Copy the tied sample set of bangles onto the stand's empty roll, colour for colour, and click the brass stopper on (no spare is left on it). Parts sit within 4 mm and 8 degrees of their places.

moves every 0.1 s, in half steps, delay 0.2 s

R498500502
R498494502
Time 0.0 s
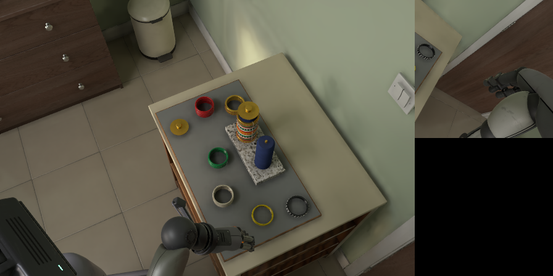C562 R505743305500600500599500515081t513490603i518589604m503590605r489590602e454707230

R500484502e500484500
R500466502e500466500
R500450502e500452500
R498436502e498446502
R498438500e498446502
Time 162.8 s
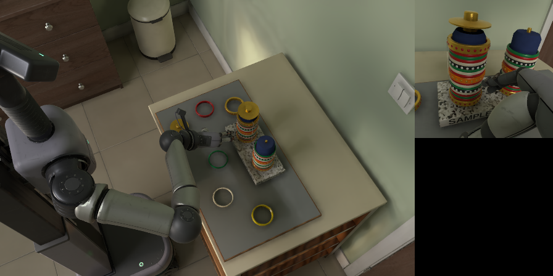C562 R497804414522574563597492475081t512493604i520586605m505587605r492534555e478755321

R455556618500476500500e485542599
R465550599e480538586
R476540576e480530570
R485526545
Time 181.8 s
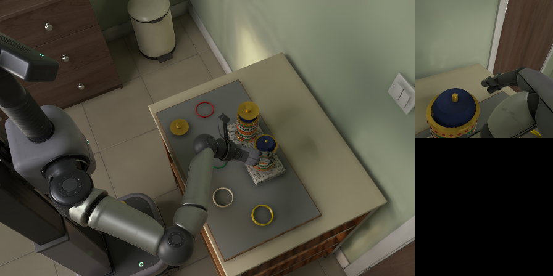C562 R530785386542574552582493444081t513493604i520586605m505586605r492534555e474745304

R456500495
R430504498496498502500
R415508509492494503500
R406516530483488506500
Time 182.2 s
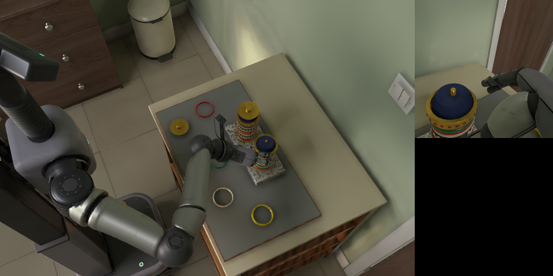C562 R526785385542575552582493444081t513493604i520586605m505586605r492534555e473745303

R406524546477482508500e517510542
R407530560471478511500e523516561
R410534566466474512500
R414532569464474512500
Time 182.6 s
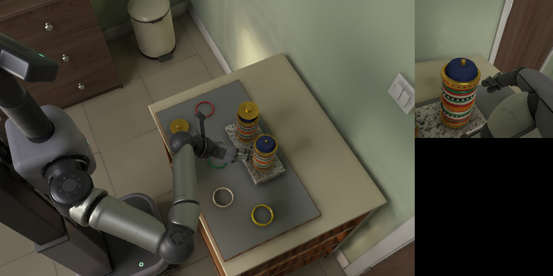C562 R511788390536581547586490451081t513493604i520586605m505586605r492534555e474746305

R418532569464472512500
R422530568464474512500
R424530566464474512500
R422530568464474512500e507510599
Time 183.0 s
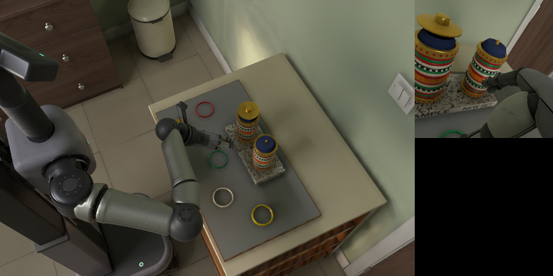C562 R496794400523591534594488467081t513493604i520586605m505586605r492534555e478748318

R420532572464472512500e501512603
R413536575464472512500e492518612
R409538578466474512500e485506619
R404540582471478511500e476486630
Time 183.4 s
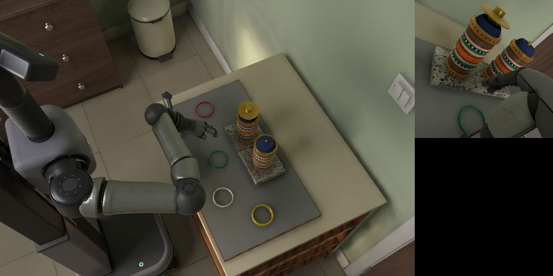C562 R483800411513598517598490484081t513493604i520586605m505586605r492534555e480749335

R407538580477482510500e465478631
R418534567485488504500e464488607
R436526551e467496579
R460514530e479498546
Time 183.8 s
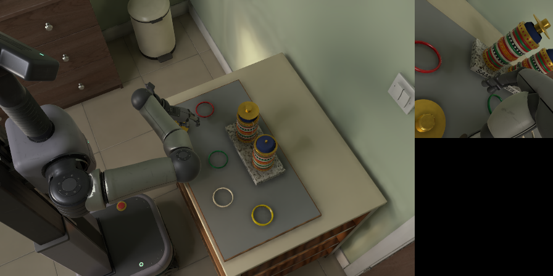C562 R467807424505600502600495498081t513493604i520586605m505586605r492534555e477748357

Re490496521
hold
R500500500
hold
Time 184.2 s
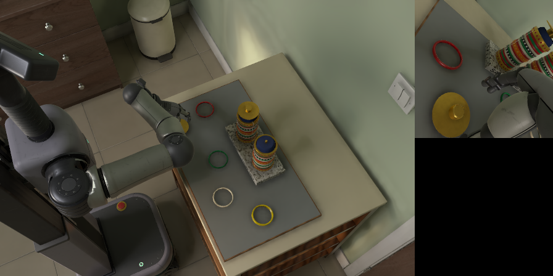C562 R460810429505600500600495500081t513493604i520586605m505586605r492534555e472747367

hold
hold
hold
R500500498
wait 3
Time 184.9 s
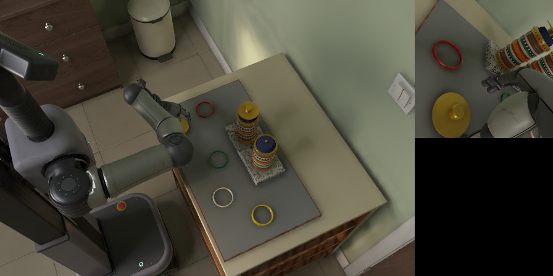C562 R461810429505600500600495500081t513493604i520586605m505586605r492534555e472747367

R504508500t500506501i500497500m500496500
R508520501t500515501i500489500m500488500
R512536501500500502500i500489500
R510546503t500512500i500490500m500488500
R506550503t500511500i500490500m500488500
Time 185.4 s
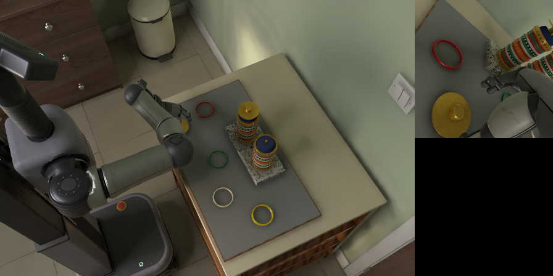C562 R461811429505600500600495500072t513498605i519582606m505582605r492534555e472748367

R502544500t500511500i500489500m500488500
R500530500t500506500i500490500m500490500
R500514500t500504500i500495500
Rt500499500i500499500m500499500
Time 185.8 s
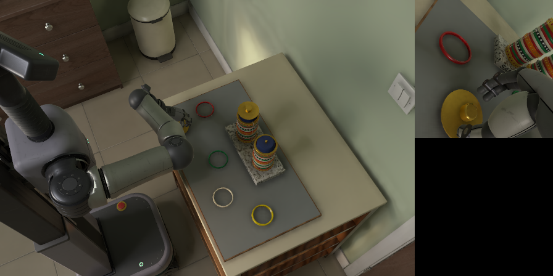C562 R463819430504600500600496500042t513513605i519568606m505567606r492534555e471751367

Rt500505499i500497499m500498499
Rt500502500i500498500m500499500
Rt500504499i500497499m500498499
Rt500504500i500496500m500496500
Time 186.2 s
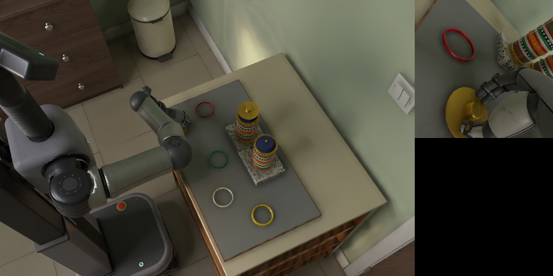C562 R463821430504600500600496500032t513517605i519562605m505561605r492534555e471752367

Rt500504500i500495500m500495500
hold
Rt499504500i500496500m500496500
Rt499504500i500495500m500495500
Rt500504500
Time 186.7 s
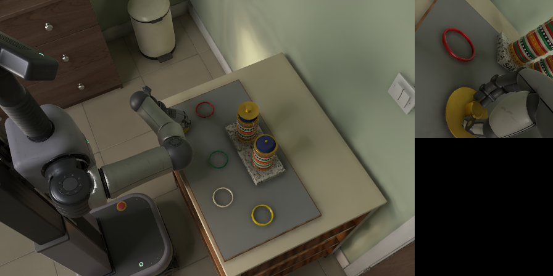C562 R463821430504600500600496500023t513522604i519557605m505557605r492534555e471752367

Rt500502500i500495500m500495500
Rt500505499i500498499m500498499
Rt501516495i499494498m500494497r500500499
Rt503526490i498490496m500490495r500500497
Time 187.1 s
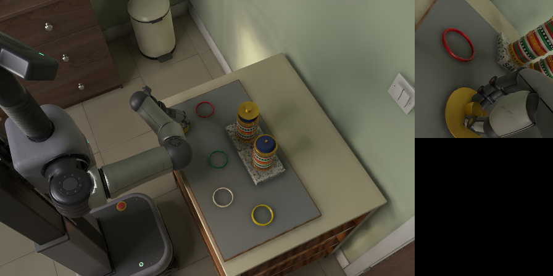C562 R463821430504600500600496500016t513523605i520553606m505553606r492534555e471752367

Rt503527488i498488495m499488494
R498496500t503527489i498486495m499486494
R502488498t503526489r500500498
R507476495r500500498
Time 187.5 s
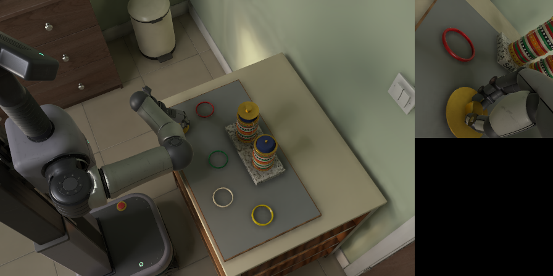C562 R463821430504600500600496500013t513527604i519553605m505553605r492534552e471752367

R519460488r500500498
R535444478500502500500
R552434468500508500500r500500498e527464453
R569426455498514500500
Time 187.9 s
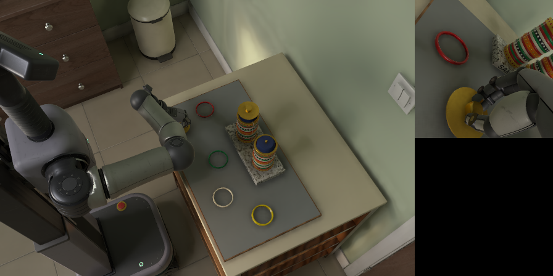C562 R465817428504600500600496500013t513526604i519552605m504552605r492534550e472750366

R580424449498518500500
R587424445500522500500t502526489r500501498
R591426444500524500500
R593428442500526500500
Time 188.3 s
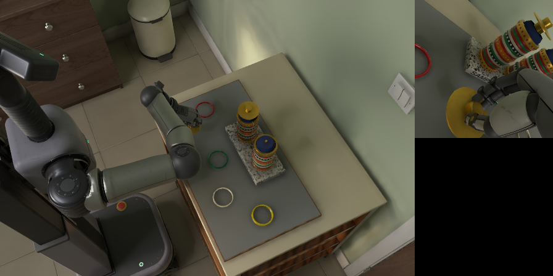C562 R477805421504600499600496492013t513526604i519552605m504552605r492534549e477743357

R593430442500528498500e511466437
R593432442500528498500r499501500e506470442
R593432442498528498500e504472444
R593432442498526500500e502470448
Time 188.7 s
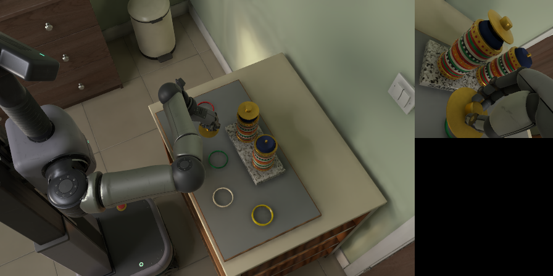C562 R493793411504600499597496477013t512526604i519552605m504552605r492535547e480736345

R593432442500524500500e501474456
R591434442500520500500
R580440449500514500500
R565450457
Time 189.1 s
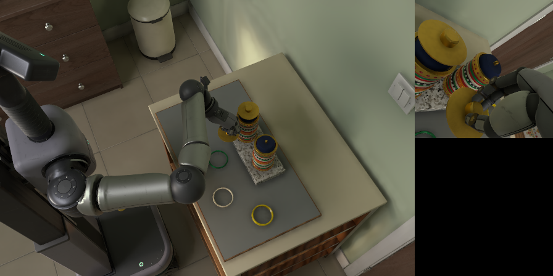C562 R509782401504600498593496462013t512526604i519552605m504552605r491536547e481731336

R543464473
R522480486
hold
hold
